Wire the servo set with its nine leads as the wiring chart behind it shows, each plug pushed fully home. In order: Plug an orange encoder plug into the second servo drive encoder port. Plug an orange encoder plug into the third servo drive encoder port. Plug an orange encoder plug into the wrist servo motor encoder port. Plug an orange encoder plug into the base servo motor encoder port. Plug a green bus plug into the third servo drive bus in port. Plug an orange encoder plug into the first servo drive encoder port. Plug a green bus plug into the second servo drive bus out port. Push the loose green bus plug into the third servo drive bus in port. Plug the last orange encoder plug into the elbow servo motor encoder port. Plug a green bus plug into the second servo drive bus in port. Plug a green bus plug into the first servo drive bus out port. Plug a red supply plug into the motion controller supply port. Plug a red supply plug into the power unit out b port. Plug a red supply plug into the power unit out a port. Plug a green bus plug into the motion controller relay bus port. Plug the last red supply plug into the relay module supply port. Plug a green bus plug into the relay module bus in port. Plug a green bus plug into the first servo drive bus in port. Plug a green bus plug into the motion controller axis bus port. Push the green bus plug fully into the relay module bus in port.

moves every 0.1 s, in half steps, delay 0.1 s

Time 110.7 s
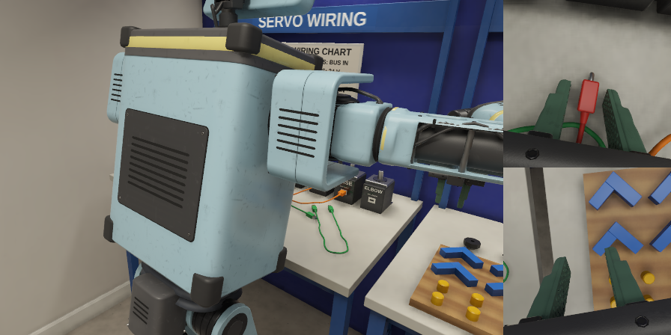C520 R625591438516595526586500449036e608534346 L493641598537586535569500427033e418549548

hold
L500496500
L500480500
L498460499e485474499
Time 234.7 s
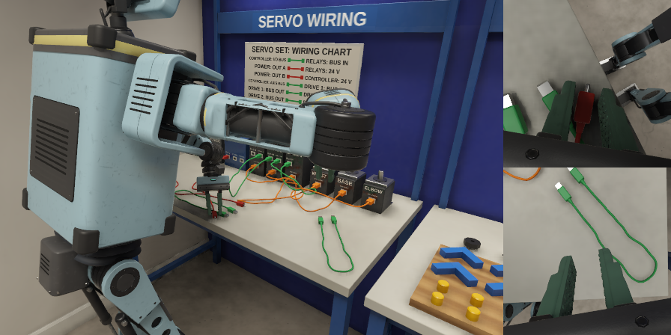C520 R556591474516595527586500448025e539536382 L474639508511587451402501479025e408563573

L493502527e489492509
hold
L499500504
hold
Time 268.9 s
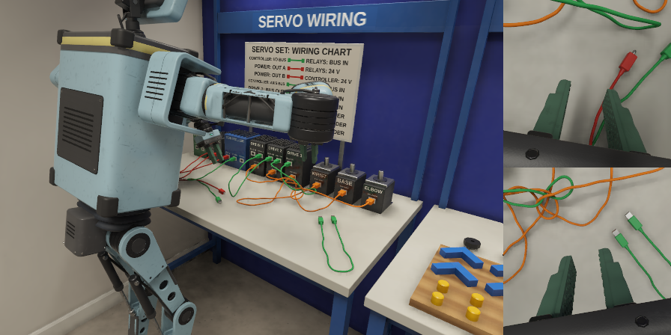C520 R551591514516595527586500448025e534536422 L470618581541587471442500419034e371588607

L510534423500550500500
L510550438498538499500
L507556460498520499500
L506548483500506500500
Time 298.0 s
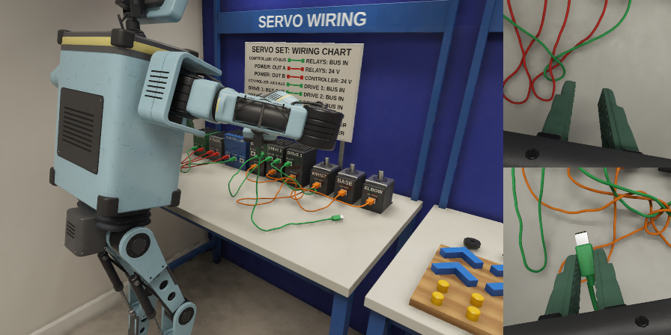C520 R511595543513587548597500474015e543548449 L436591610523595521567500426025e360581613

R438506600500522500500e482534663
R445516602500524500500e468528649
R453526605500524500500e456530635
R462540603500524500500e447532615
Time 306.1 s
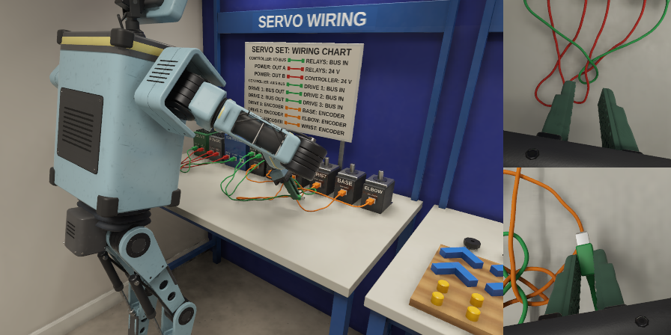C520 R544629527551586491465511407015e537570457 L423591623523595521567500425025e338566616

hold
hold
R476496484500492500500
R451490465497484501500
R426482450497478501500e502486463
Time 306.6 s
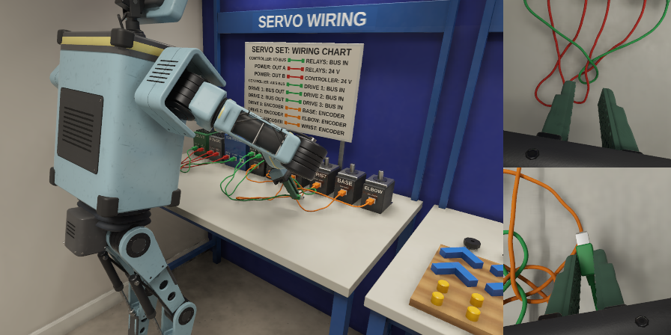C520 R542628525551586492467511406015e537570456 L423591623523595521567500425025e338566616

R406478446497474501500e500490466
R393470467496470501500e496508494
R390466495496468501500e492524531
R409466521497474501500e493530559
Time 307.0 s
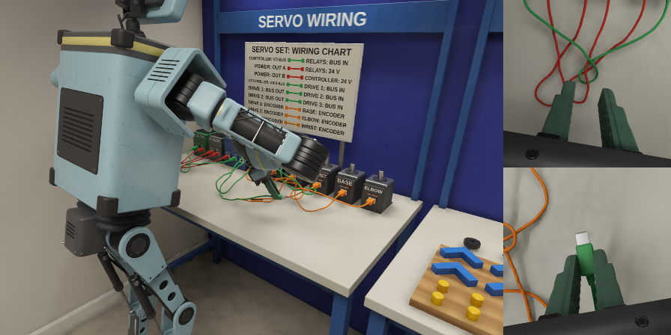C520 R523623515551586501486509401015e537569450 L423591622523595521567500425025e338567616

R427470535497480501500e504510583
R435472544497482501500e516472611
R430466559498478499500e515444642
R421466573497474501500e496440659
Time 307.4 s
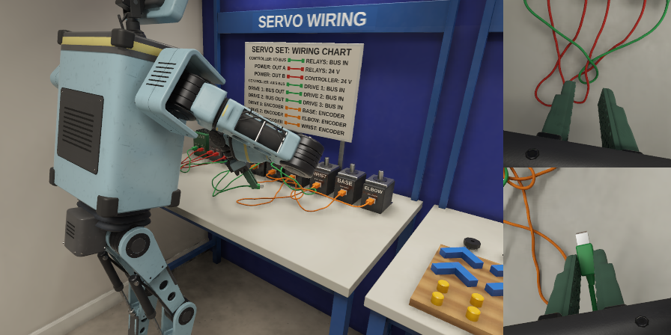C520 R505616522550586508504508400015e538570468 L423591623523595521567500425025e338566616

R422468590497472501500e480432658
R430472603497472501500e466416649
R442480612497472501500e459416624
R451490617497470501500e455448591
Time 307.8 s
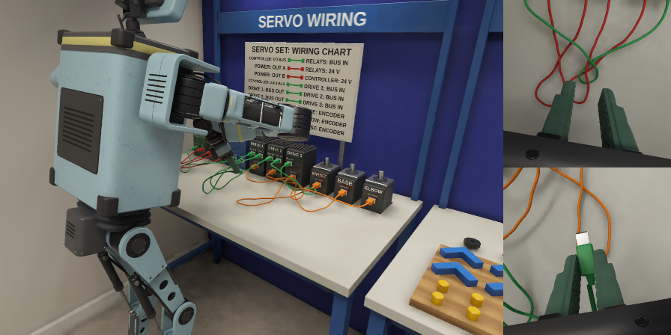C520 R489609541548586517524506403015e534554502 L423591623523595521567500425025e338566616

R458492621498470499500e454474569
R462496622498470499500e455484559
R468504624500468500500e456488551
R474514624500466500500e458494543
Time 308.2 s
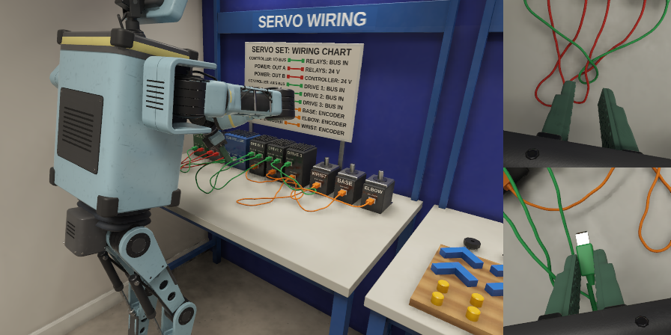C520 R479607566545586525545502411015e523546520 L423591623523595521567500425025e338566616

R485524623500464500500e462512534
R494536622500464500500
R505546613500466500500
R512548603501470498500
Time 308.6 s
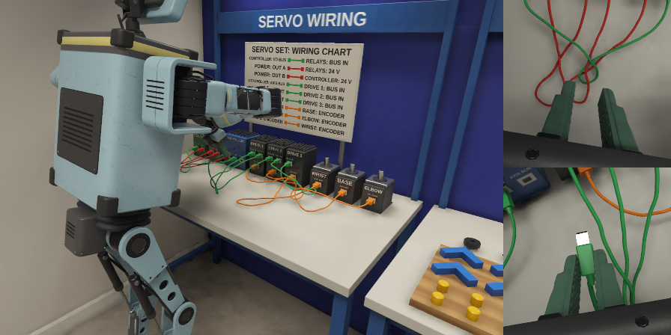C520 R475613593538586534566500425015e514547528 L423591623523595521567500425025e338567616

R519552582502480501500
R526554561502490501500
R530552544e477524507
R529544533
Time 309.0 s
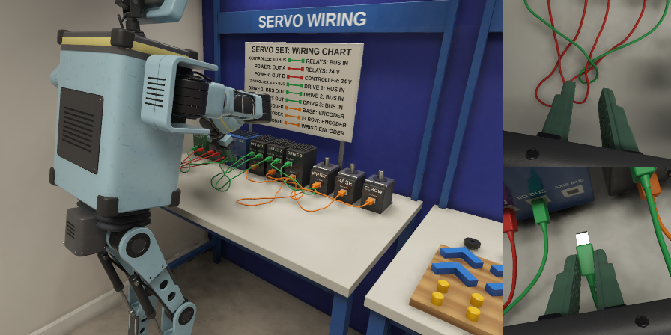C520 R478623612532586539577500436015e506553532 L423591623523595521567500425025e338566616

R521528520502498501500
R509514505
hold
hold
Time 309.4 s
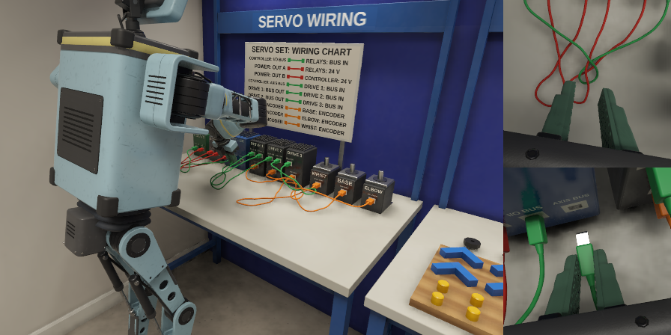C520 R482629617532586540578500437015e504556533 L423591623523595521567500425025e338566616

hold
R507502511499500497500
R514504521
R514502521501498498500
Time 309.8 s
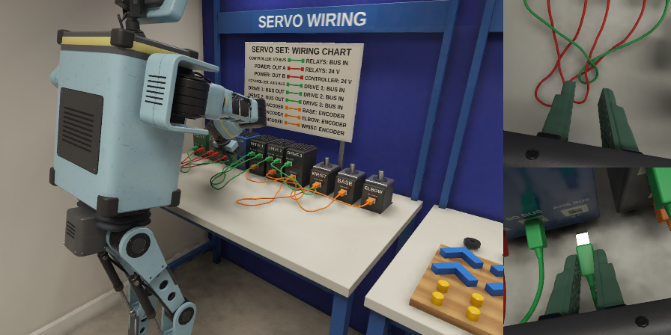C520 R483630618533586539578499437015e503557533 L423591623523595521567500425025e338566616

R513500517
R511500516
R512500514
R510500514
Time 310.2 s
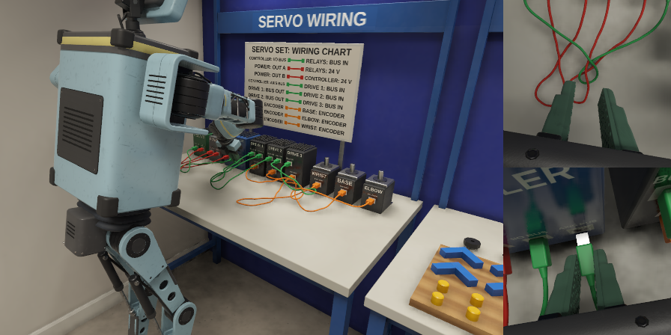C520 R486630622533586540578499438015e500557535 L423591623523595521567500425025e338566616

R512500514
R515500518
R517500518
R515502518
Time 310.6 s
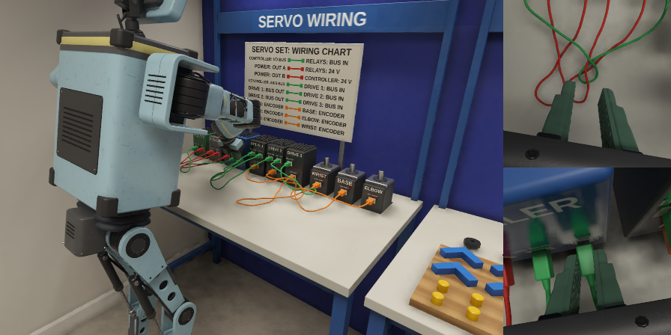C520 R488630625532586539578499438015e498558535 L422591622523595521567500425025e338566616

hold
R505502504
R501502498
R499502497
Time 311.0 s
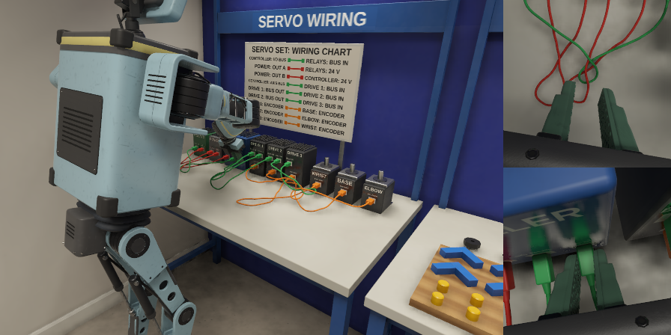C520 R488630625533586540578499438015e498558536 L423591622523595521567500425025e338566616

hold
R499500497
hold
hold
R499500497498502499514
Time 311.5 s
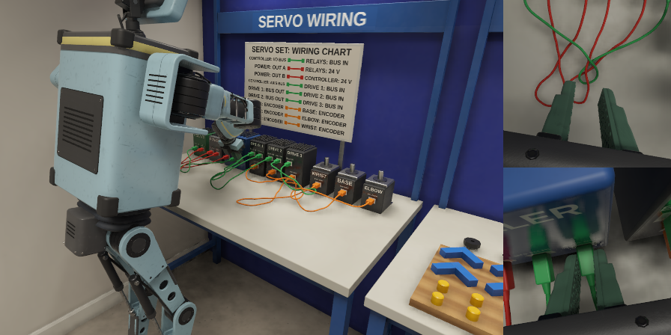C520 R488630625533585540578499438015e499558535 L423591623523595521567500425025e338566616

R499500497498502499510
R499500497500500500500
R500500500
R500496500 L503502503500500500505
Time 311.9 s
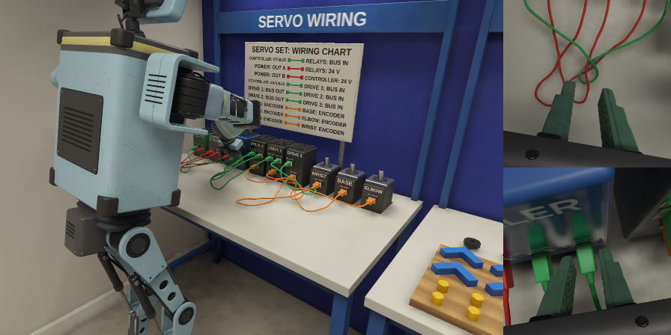C520 R488630625533586540578499437025e498558535 L423591623523595521567500425025e338566616

R494478494e513480500 L511514518501498498500
R488456486e524466497 L524530537504496495500
R476438469e537460491 L537546554506494494500
R468428451499500502503e543456485 L543556569507492492500
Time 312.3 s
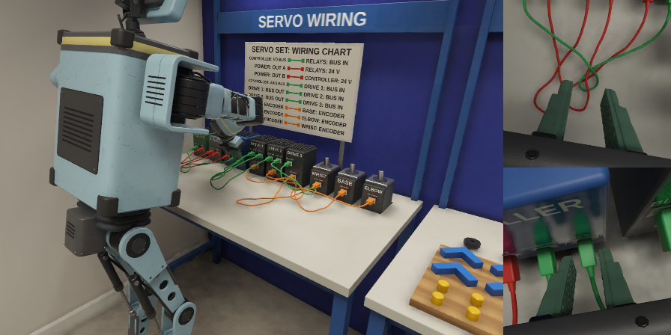C520 R487625623533585540578499438025e501554535 L425594627524594522568500427030e339568616

R479430430497502501500e555456474 L536558577509492492500
R498434415497506501500e562456464 L524554580509492492500
R519448403497508501500e571466452 L509552576507492492500
R536456398497508501500e572470440 L494542576507494492500
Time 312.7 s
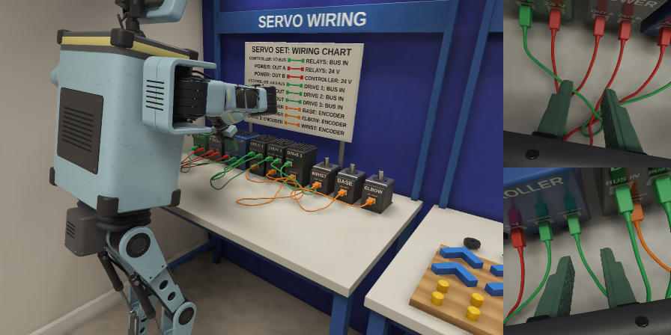C520 R483610609533586539577499436028e513545530 L433607643528592528572500431030e343573615

R542464398497510503500e569474432 L485538573506494494500
R544464399497510503500e563474430 L479534571508494496500
R542466398497510501500e558476424 L478534568506494496500
R542466398497510501500e553478421 L478534567506494496500
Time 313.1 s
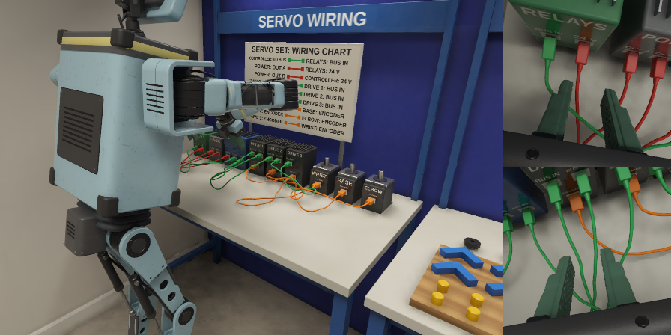C520 R491601586534587536573500431028e528538515 L430615659530589534575500434030e342574613

R541464400497508501500e548474417 L481526559506496496500
R539472406497508503500e541480419 L486526542503498497500
R533476425497508501500e529484432 L492512525503498497500
R524482447
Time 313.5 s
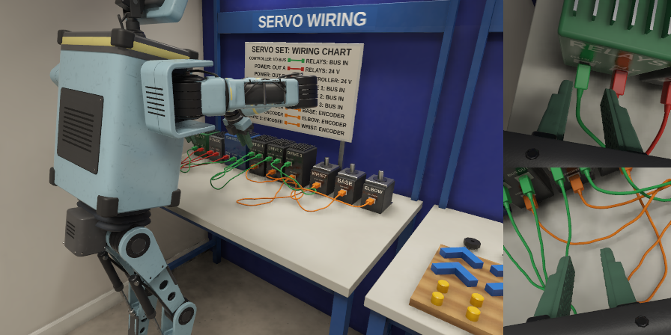C520 R500594565535588533568500427028e539533497 L426622671532587537577499436030e341575613

R511490472497502501500
R503500490497502501500
hold
hold
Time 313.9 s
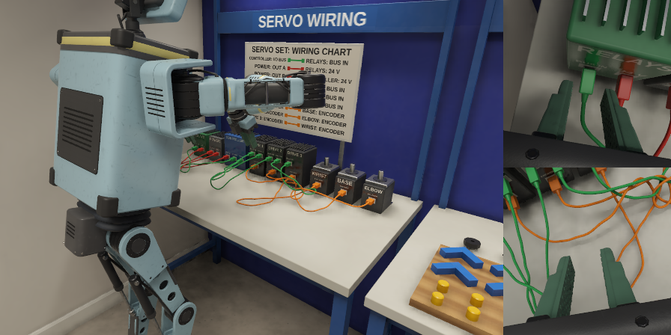C520 R503591557535588531567500425028e542532490 L426622672532587538577499437030e341575613

hold
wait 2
L502498501
hold
hold
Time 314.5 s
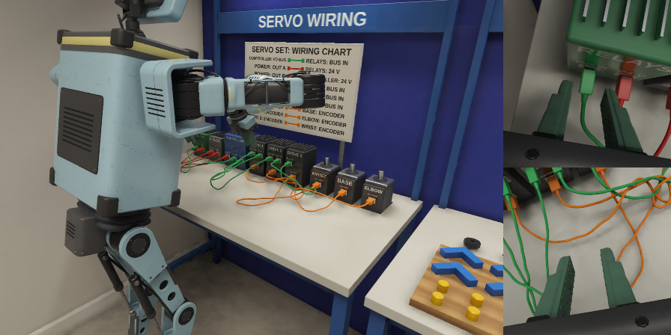C520 R503591558536588531566500425028e542532490 L426622672532587538577499437030e341575613

hold
L505520504500496500500
L510540509500492500500
L510544509
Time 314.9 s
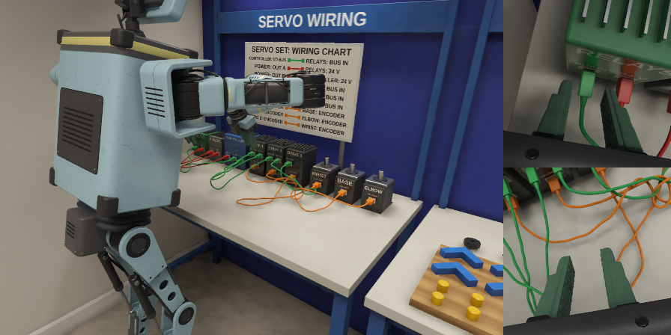C520 R503591557536588531566500425028e542532490 L427625673531587539579499438030e342576613

L506532506
L502518501
L500506500
hold
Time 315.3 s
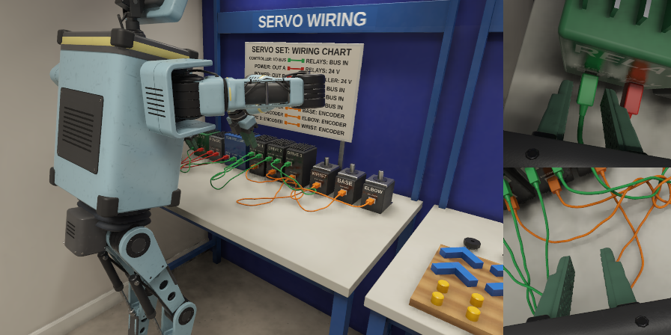C520 R503591558536588531566500425028e542532490 L428631674531587539580499440030e345579612

hold
L500500500500500500470
hold
hold
hold
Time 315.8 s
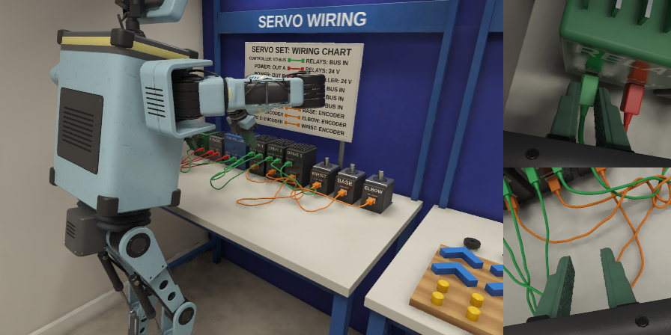C520 R503591558536588531566500425028e542532490 L428631674531587539580499440015e345579612

hold
L499498502500504500500
L499498502500506500500
L501498504500504500500
L503498505
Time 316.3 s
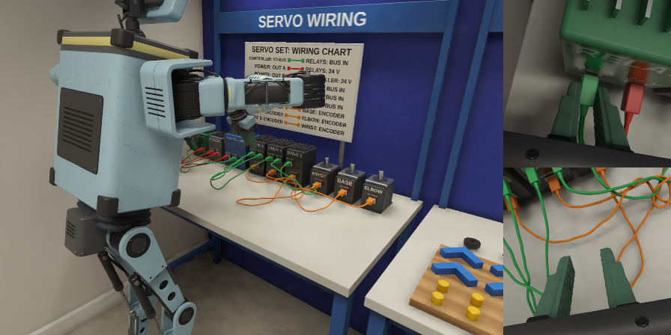C520 R503591558536588531566500425028e542532490 L428631674532587538578499438015e345578612

L507498511502500501500
L510498514
R501500503 L510498514
hold
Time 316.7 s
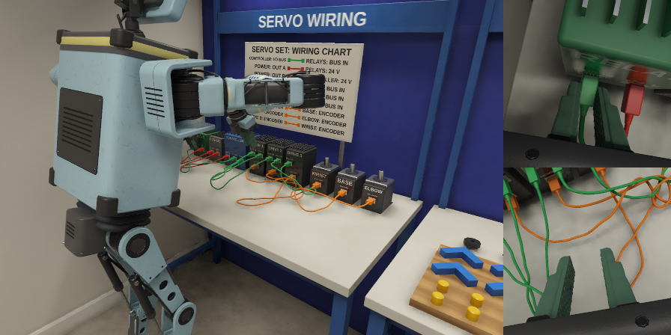C520 R503591557536588531566500425028e542532490 L428631675531588537578500437015e347578612

L504498506
L498498499
L499498497
hold
